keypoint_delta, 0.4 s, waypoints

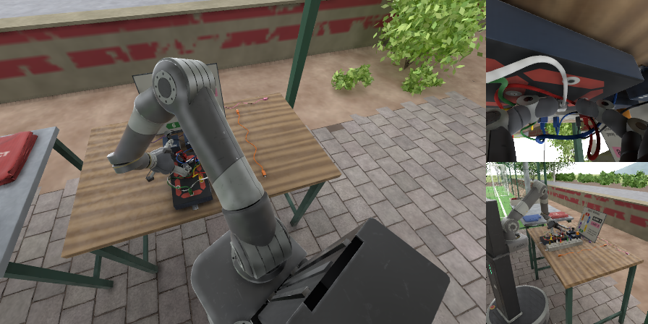R -275 710 532, 43 74 51, -67 -11 73, 22, tips 0 -24 158, 30 124 157, 0 21 160, -30 125 157. Base. Head -41 53. Camera 1560, 0 80 60, 100 0 0

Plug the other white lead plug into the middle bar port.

R502498498491498510510501489t500505500i500500500m500491500r500501500 B500500500
